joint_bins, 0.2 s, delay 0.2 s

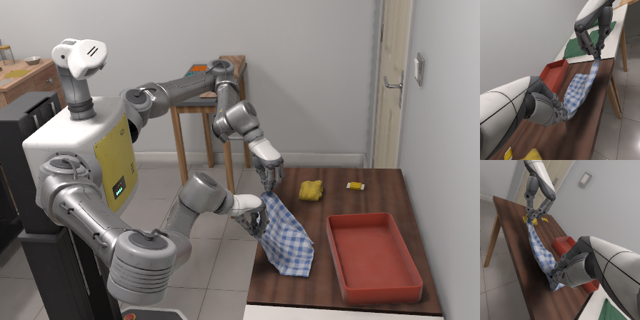R joints 77 63 -94 144 21 -59 85, 500 -63 919, 14 10 -98, 79 59 17, 0, tips 18 46 135, 26 55 136, 6 53 136, -11 52 132. L joints 64 73 -72 142 48 -55 55, 519 147 926, 3 -2 -100, -77 64 -4, 0, tips 18 -47 135, 23 -56 136, 6 -52 136, -11 -51 132. Torso joints 652. Base. Camera 670 -1062 1681, -17 86 -47, 99 15 -8

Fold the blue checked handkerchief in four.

166 120 133 116 215 123 99 0 128 128 128 128 128 128 128 128 128 128 128 128 160 127 128 126 179 105 125 0 128 128 128 128 128 128 128 128 128 128 128 128 129 128 128 128
